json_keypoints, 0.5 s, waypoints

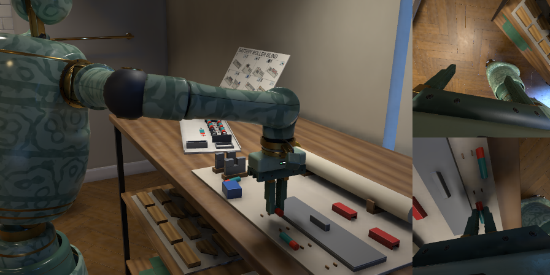R 177 -708 44, 0 0 -100, -86 51 0, 13. L 361 381 128, 0 0 -100, 0 -100 0, 110. Base. Camera -546 -1059 442, 77 56 -30, 59 -81 -1
{"right": {"points": [176.7, -707.4, 163.5, 191.0, -716.0, 43.6, 163.0, -699.4, 43.5]}, "left": {"points": [360.6, 381.1, 248.4, 360.6, 316.2, 128.4, 360.7, 446.2, 128.5]}, "base": [0.0, 0.0, 0.000]}

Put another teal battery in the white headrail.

{"right": {"points": [307.7, -568.6, 201.0, 316.0, -574.6, 81.0, 299.8, -562.8, 81.0]}, "left": {"points": [361.1, 381.3, 248.2, 361.0, 316.4, 128.2, 361.0, 446.4, 128.3]}}
